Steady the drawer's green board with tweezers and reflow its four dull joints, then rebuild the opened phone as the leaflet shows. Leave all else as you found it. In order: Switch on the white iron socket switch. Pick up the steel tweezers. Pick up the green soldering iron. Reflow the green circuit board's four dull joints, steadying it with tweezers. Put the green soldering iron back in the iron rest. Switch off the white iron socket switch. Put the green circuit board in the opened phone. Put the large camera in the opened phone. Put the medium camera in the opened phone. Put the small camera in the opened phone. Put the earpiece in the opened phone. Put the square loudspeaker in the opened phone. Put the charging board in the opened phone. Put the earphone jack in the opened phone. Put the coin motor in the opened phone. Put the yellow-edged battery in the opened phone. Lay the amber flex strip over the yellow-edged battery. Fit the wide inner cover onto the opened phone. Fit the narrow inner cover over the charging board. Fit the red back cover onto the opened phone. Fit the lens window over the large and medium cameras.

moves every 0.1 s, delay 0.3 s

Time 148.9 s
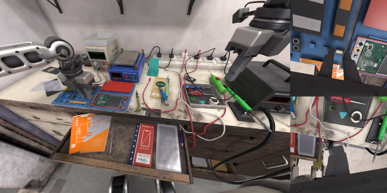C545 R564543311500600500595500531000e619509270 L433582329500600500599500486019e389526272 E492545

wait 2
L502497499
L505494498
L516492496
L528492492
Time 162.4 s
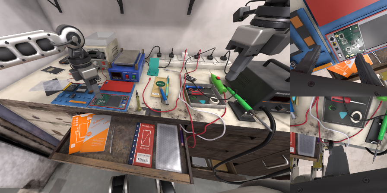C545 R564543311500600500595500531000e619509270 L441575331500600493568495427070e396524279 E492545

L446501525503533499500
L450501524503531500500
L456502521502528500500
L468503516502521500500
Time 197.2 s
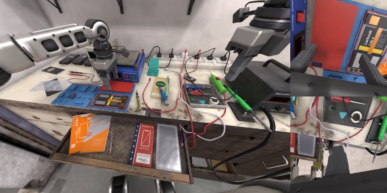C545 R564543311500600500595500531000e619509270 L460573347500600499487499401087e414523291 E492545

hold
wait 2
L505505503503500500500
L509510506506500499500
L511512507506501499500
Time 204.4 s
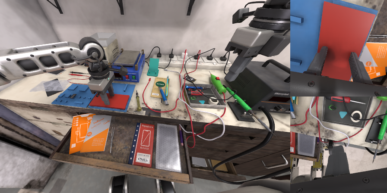C545 R564543311500600500595500531000e619509270 L460582327500600500486500401045e401527284 E492545

L498495500
L488489502
L477486504500500500490
L463489505
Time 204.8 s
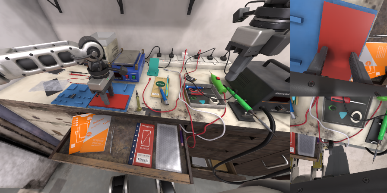C545 R564543311500600500595500531000e619509270 L460581326500600500486500401045e401527284 E492545

L452493506
L446496507
L445498508500499500500
L445500508
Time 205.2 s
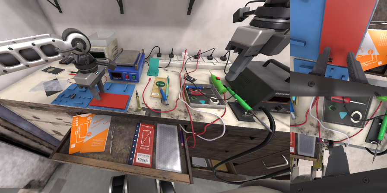C545 R564543311500600500595500531000e619509270 L447576328500600500486500401035e396525280 E492545

L447501507
L454502506e489498485
L463503505
L478503503
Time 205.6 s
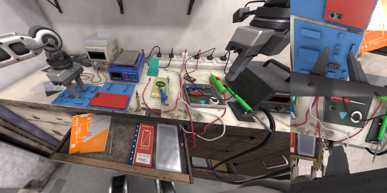C545 R564543311500600500595500531000e619509270 L423576331500600500487500401035e387526270 E492545

L490503501
L497502501
hold
hold
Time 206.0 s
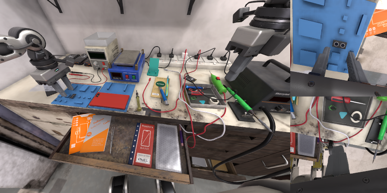C545 R564543311500600500595500531000e619509270 L410577333500600500487500401035e383526266 E492545

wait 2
L507506499
L512511498
L509511499
L503508500
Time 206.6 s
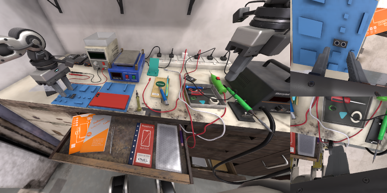C545 R564543311500600500595500531000e619509270 L410577333500600500487500401035e383526266 E492545

L501506500
hold
L500501500
L500501500500500500493
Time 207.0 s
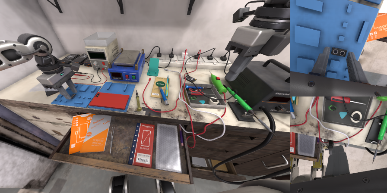C545 R564543311500600500595500531000e619509270 L413581332500600500487500401035e384527266 E492545

hold
hold
hold
hold
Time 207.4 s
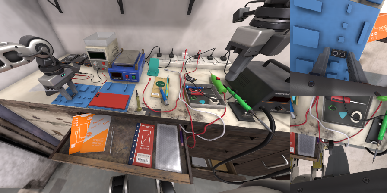C545 R564543311500600500595500531000e619509270 L413582332500600500487500401030e384528267 E492545

hold
L501497500
L504494500
L513492501
L524491501
L536492501
L544495502
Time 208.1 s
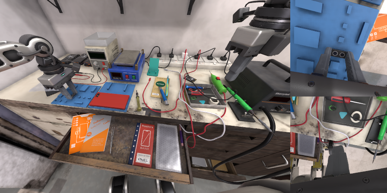C545 R564543311500600500595500531000e619509270 L414581332500600500487500401030e384527267 E492545

L546499502
L543502501
L532504501
L519505501500501500500
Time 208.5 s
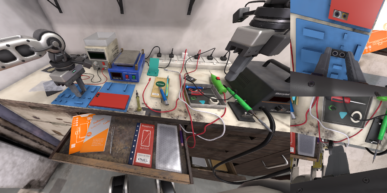C545 R564543311500600500595500531000e619509270 L428578333500600500487500401030e389526273 E492545

L508505500
L503503500
L500501500
hold
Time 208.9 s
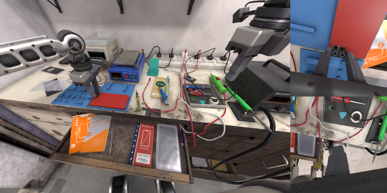C545 R564543311500600500595500531000e619509270 L442579334499600500487499401030e395527279 E492545

hold
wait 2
L500502500
L500503501
L500503501
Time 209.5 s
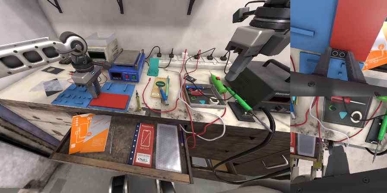C545 R564543311500600500595500531000e619509270 L443580333499600500486500401030e395527279 E492545

L500502500
hold
L500501500500500500504
hold
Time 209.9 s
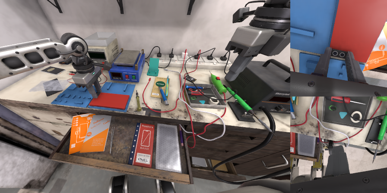C545 R564543311500600500595500531000e619509270 L443581334499600500486500401030e396527280 E492545

hold
hold
L500499500
L500496500
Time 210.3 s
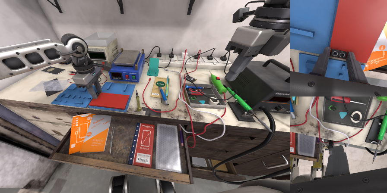C545 R564543311500600500595500531000e619509270 L443581334499600500486500401034e395528280 E492545

L500493500
L500495500
L500498500
hold
L500500500500500500466
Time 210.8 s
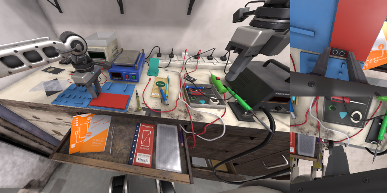C545 R564543311500600500595500531000e619509270 L443579334500600500486500401034e396527280 E492545

hold
hold
hold
L500502500
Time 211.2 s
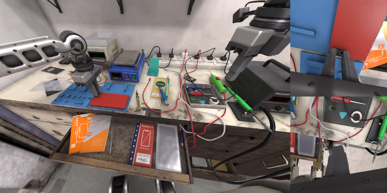C545 R564543311500600500595500531000e619509270 L443579334499600500486500401000e396527280 E492545

L500504500
L500506500
L500507500
L500508500
L500511500
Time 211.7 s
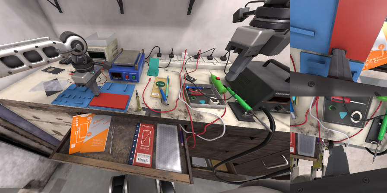C545 R564543311500600500595500531000e619509270 L443580334500600500486500401000e396527280 E492545

L500512500
hold
hold
R500500501500500500540 L500507500
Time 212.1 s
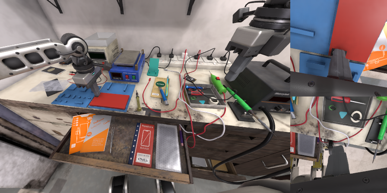C545 R564543311500600500595500531000e619509270 L443581334499600500486500401000e395528280 E492545

R500500501500500500540 L500502500
R500500501500500500540 L500497500
R500500501500500500519 L501491499500500499540
R500499500 L505479497501500499540e501487500
L509468495501500500532
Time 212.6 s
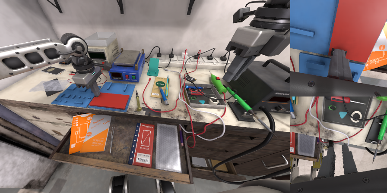C545 R564543311500600500595500531031e619509270 L443581334499600500486500401000e395528280 E492545

L514461492
L517460490
L515468491
L510479494
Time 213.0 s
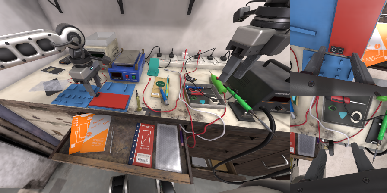C545 R564543311500600500595500531050e619509270 L445572333500600500486500401051e396523279 E492545

L505490497
hold
L500500500
hold
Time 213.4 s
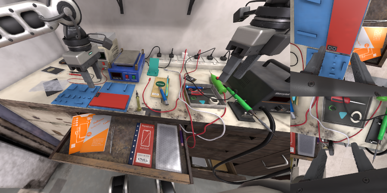C545 R564543311500600500595500531050e619509270 L451559329500600500486500401051e399517281 E492545

hold
hold
hold
hold
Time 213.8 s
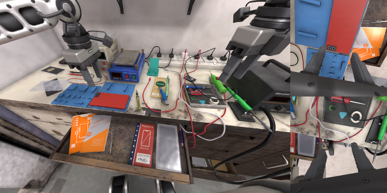C545 R564543311500600500595500531050e619509270 L451558329500600500486500401051e399516281 E492545

hold
hold
hold
hold
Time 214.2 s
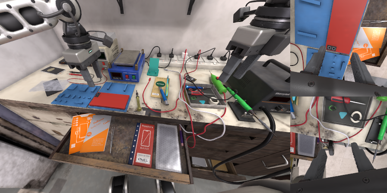C545 R564543311500600500595500531050e619509270 L451558329500600500486500401051e399516281 E492545

done
